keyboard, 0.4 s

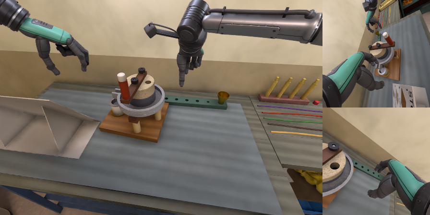R 74 274 455, 0 100 0, 22 0 98, 68, tips 15 5 125, 23 88 126, 7 89 126, -10 40 66, -21 39 59. L -279 211 402, 0 100 1, -93 0 -37, 60, tips 15 -9 124, 24 -84 125, 6 -84 125, -10 -40 66, -21 -39 59. Base. Head 8 38. Camera 537, -1 68 73, 100 1 0

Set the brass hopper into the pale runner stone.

R> d70 f48 w34 e1 x1
